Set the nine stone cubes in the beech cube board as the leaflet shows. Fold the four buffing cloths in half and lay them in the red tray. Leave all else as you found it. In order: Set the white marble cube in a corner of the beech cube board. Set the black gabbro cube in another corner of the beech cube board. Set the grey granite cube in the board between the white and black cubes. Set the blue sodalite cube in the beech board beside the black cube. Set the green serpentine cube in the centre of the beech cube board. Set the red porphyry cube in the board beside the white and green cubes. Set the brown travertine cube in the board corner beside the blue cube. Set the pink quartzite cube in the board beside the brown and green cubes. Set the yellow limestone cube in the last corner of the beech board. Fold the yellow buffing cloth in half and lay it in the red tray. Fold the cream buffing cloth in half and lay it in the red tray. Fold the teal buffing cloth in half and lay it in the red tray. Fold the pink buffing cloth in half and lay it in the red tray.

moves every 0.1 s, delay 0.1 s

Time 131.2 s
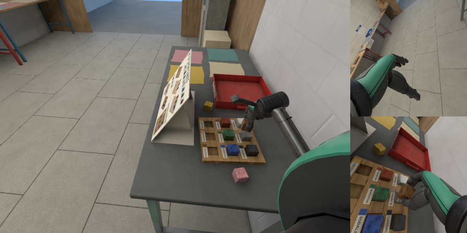C543 R575618366501600502532498595034t515520624i524569626m506569625r490543556l478542551e587592262 L354557276500600501542501409096t515512623i521394624m504394625r487393622l472396602e383564193 E475542

R465500477499491501500
R463500478499492500500
R459500478500491500500e498502491
R457502478500491500500e498502492
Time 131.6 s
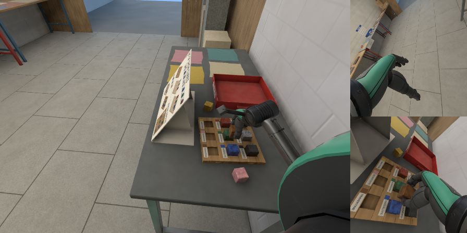C543 R559618356501600502519498598034t515520624i524569626m506569625r490543556l478542551e586594256 L354557276500600501542501409096t515512623i521394624m504394625r487393622l472396602e383564194 E475542

R458505480500491500500
R468511485500493501500
R483522492500495501500
R494526497499497500500
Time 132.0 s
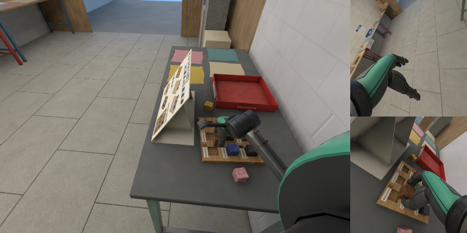C543 R542620348501600502507498600034t515520624i524569626m506569625r490543556l478542551e584595252 L355557276500600501542501409096t515512623i521394624m504394625r487393622l472396602e384564194 E475542

R499523500
R500515500
hold
R500500500
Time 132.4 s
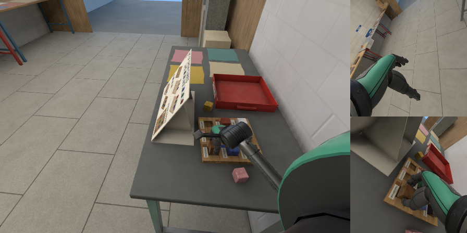C543 R540630347501600501504499600034t515520624i524569626m506569625r490543556l478542551e583595250 L354557276500600501542501409096t515512623i521394624m504394625r487393622l472396602e383564193 E475542

hold
hold
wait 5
R501500501500499500500
R501501503
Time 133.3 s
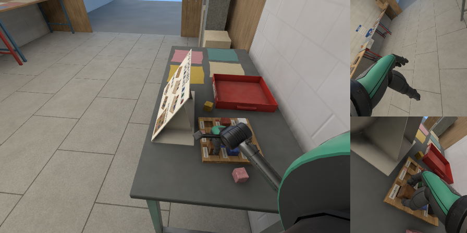C543 R540630347501600501504499600034t515520624i524569626m506569625r490543556l478542551e583595250 L354557276500600501542501409096t515512623i521394624m504394625r487393622l472396602e383564193 E475542

R502501503
R501501503501499500500
R501500502
hold
